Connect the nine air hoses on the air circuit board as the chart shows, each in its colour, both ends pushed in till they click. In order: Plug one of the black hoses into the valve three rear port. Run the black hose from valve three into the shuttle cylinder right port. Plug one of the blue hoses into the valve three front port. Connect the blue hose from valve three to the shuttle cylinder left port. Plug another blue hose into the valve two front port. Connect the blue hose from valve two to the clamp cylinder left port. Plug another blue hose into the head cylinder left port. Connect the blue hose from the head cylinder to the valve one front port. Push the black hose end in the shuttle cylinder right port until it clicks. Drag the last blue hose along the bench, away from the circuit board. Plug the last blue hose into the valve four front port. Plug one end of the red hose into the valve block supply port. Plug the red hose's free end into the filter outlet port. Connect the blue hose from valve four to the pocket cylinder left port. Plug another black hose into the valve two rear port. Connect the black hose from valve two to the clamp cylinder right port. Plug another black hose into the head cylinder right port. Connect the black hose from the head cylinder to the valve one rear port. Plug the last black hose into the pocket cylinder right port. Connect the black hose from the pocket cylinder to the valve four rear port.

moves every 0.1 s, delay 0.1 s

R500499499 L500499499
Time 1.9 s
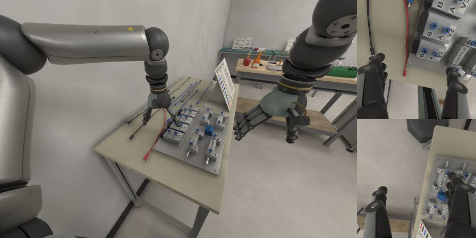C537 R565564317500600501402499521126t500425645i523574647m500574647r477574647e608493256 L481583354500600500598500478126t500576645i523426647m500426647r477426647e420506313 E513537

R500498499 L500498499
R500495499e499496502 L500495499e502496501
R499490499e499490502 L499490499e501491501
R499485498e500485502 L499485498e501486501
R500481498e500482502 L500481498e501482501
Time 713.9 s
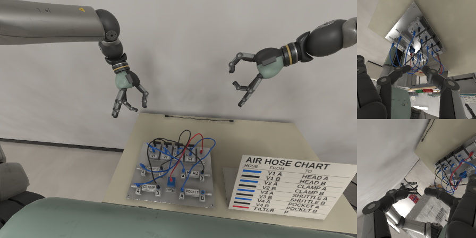C549 R549558354426561527532568435030t500475629i523602629m500523631r477602629e636536267 L457589345529587460577503564023t500522645i523397629m500480646r477397629e402509305 E506549

L499500498500500499500
hold
B500498500
B501491500
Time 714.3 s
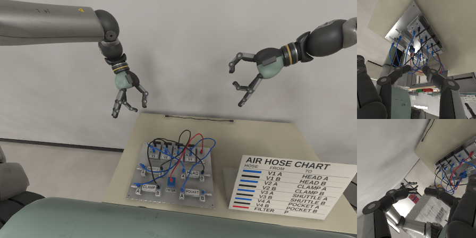C549 R549558354426561527532568435030t500475629i523602629m500523631r477602629e636536267 L457590345530586460577503564023t500522645i523397629m500480646r477397629e401509305 E506549

L501499499 B502480500
B503469500
B504460500
B505451500
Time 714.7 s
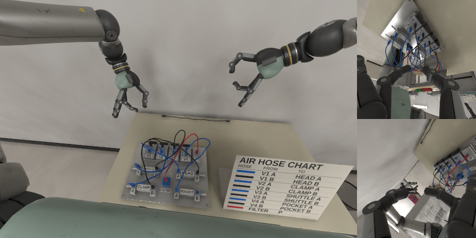C549 R550558354426561527533568435030t500475629i523602629m500523631r477602629e636536267 L458590345531586460577503564023t500522645i523397629m500480646r477397629e402509305 E506549

B505445500
B505440500
B505438500
B506435499
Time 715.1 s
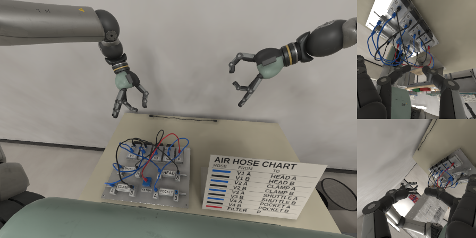C549 R549559354426561527532568435030t500475629i523602629m500523631r477602629e636536267 L457589345530586460577503564023t500522645i523397629m500480646r477397629e402509305 E506549

B506436500
B506439500
B505443500
B505449499
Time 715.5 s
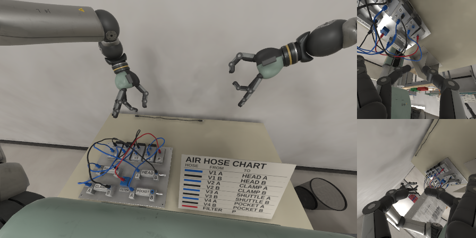C549 R549559354425561527532569435030t500475629i523602629m500523631r477602629e632536268 L457589345530587460577503564023t500522645i523397629m500480646r477397629e398509305 E506549

B504457500
B503465500
B502475500
B502486500
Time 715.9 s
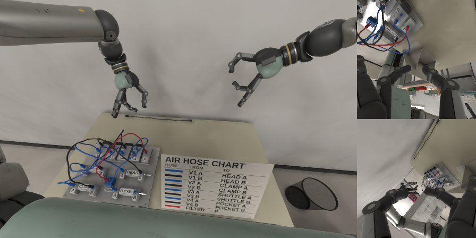C549 R548559354425561527532569435030t500475629i523602629m500523631r477602629e634536268 L457589345530587460577503564023t500522645i523397629m500480646r477397629e399509305 E506549

hold
hold
hold
hold
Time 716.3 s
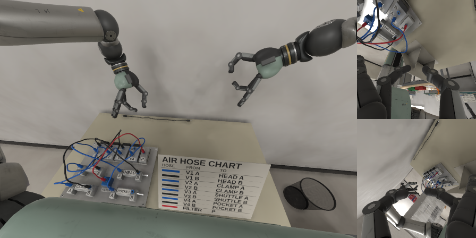C549 R549558354426561527533568435030t500475629i523602629m500523631r477602629e636535268 L457590345530586460577503564023t500522645i523397629m500480646r477397629e402509304 E506549

hold
hold
hold
hold
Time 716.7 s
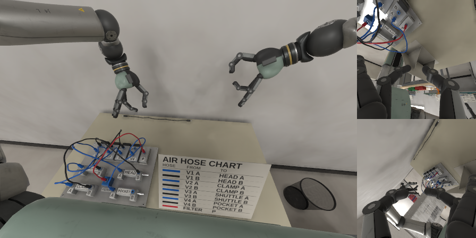C549 R549559354426561527532569435030t500475629i523602629m500523631r477602629e636536267 L457589345530587460577503564023t500522645i523397629m500480646r477397629e401509305 E506549

hold
hold
R498503500498502500500t500503500m500497500 L501496500502502498500t500503500m500497500
R496509503495506501500t500502500m500498499 L504491502505504495500
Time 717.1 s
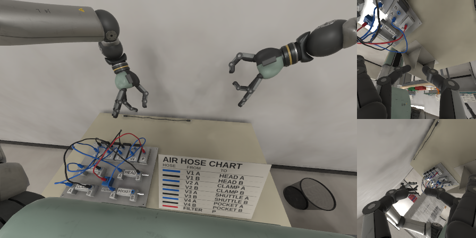C549 R549559354426561527532568434030t500475629i523602629m500523631r477602629e637536267 L457589345530586460577503564023t500522645i523397629m500480646r477397629e402509305 E506549

R493518507491511501500t500506498i500496503m500490496r500497503 L507486505509506491500m500497500
R490524510487514501500t500502500i500501500m500498500r500501500 L509481507512508487500
R487529513485517501500t500502499i500500501m500497499r500500501 L510478508514509485500
R485533515484520501500t500506498i500497503m500492497r500498502 L511477510516509484500
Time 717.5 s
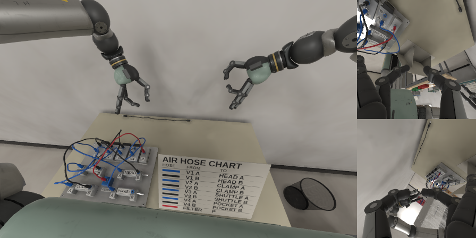C549 R546567358429564530519557420021t500479628i523601630m500517629r477602630e635537271 L461583348539586469582482554029t500524645i523397629m500477646r477397629e397509301 E506549

R485536516483522501500t500501500i500501499m500502501r500500499 L511476510517509484500
R486536516483523501500t500500501m500503502 L511476509518507485500
R486537516484523501500 L512476509518506485500
R485537516485523501500e482508525 L512477509518505486500
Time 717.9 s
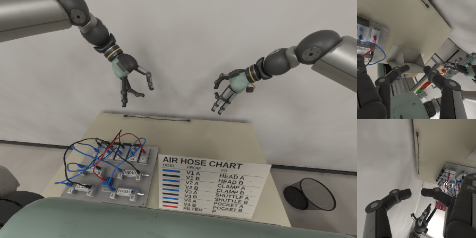C549 R540583366439571534489534407019t500481628i523599632m500517630r477599632e630541280 L467573353556582485580452535030t500525645i523397629m500477646r477397629e387512295 E506549

R485537516486524501500i500503497r500502498e478506526 L512478509519503486500
R486536517487524500500 L511478508520502486500
R485537516487524500500r500502498 L510479507519502487500
R485538517488525501500i500503498r500505496 L509482507517501489500
